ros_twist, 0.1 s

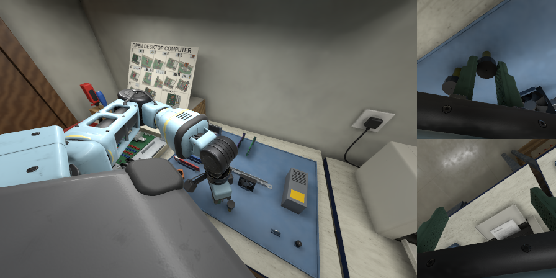R 331 -374 400, 0 0 -100, 0 100 0, 110. L 349 217 51, 0 0 -100, 44 90 0, 25. Base. Head 49 41. Camera 180 63 508, 49 56 -66, 75 -66 0

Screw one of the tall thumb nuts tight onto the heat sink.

right_twist: {linear: {x: 0.000, y: 0.000, z: 0.000}, angular: {x: 0.00, y: 0.00, z: 0.00}}
right_gripper: {position: 0.110}
left_twist: {linear: {x: -0.001, y: 0.000, z: 0.084}, angular: {x: 0.00, y: 0.00, z: 0.00}}
left_gripper: {position: 0.000}
cmd_vel: {linear: {x: 0.000, y: 0.000}, angular: {z: 0.00}}
head: {pan: 0.00, tilt: 0.00}
